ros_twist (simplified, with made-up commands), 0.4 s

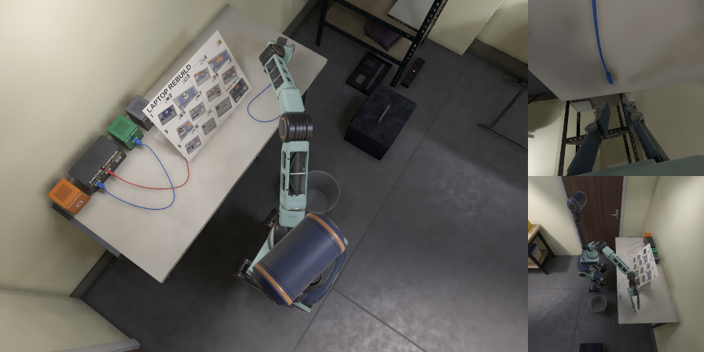R 446 -691 91, 14 -71 -69, 98 20 0, 28. Base. Camera -42 269 1501, 18 -28 -94, -85 -53 0

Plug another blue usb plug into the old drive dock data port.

twist: {linear: {x: -0.013, y: 0.018, z: -0.084}, angular: {x: -0.45, y: -0.08, z: -0.02}}
gripper: {position: 0.028}
cmd_vel: {linear: {x: 0.000, y: 0.000}, angular: {z: 0.000}}
